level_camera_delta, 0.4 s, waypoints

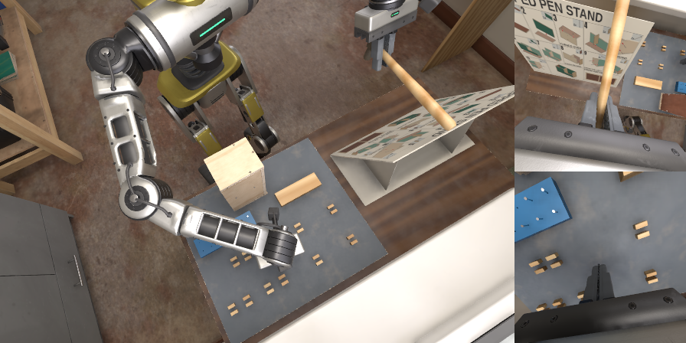R 12 751 39, 0 100 0, 94 0 35, 1. L 250 488 435, 20 92 -34, -89 3 -46, 12. Base. Camera 806, -6 94 34, 100 6 0

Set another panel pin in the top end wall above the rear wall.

R488468501506506497499 L500499500500500500488
